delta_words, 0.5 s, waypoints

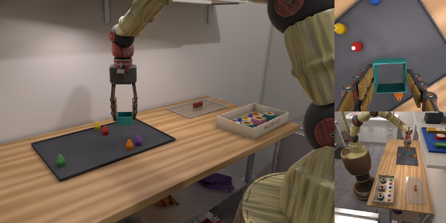R -150 338 923, -1 100 0, 99 1 10, 55. Base. Camera 446, 1 33 94, 100 -2 0

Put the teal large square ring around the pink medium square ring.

R right 181 up 13 away 55 ccw 11 close 10 B500500500
